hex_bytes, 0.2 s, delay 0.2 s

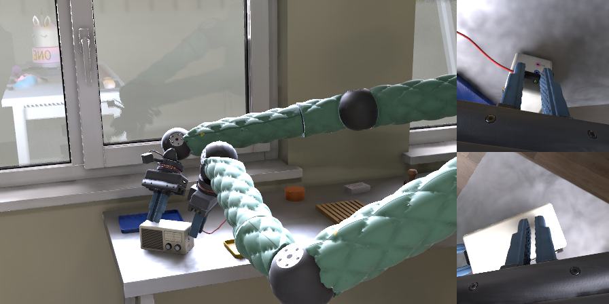R -208 564 1523, -29 81 -51, -87 0 50, 8. L -97 586 1483, -31 94 17, -36 5 -93, 21. Camera 1449, -1 25 97, 100 3 0

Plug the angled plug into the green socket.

7FB803800800800800EB67E580580B800800800E66
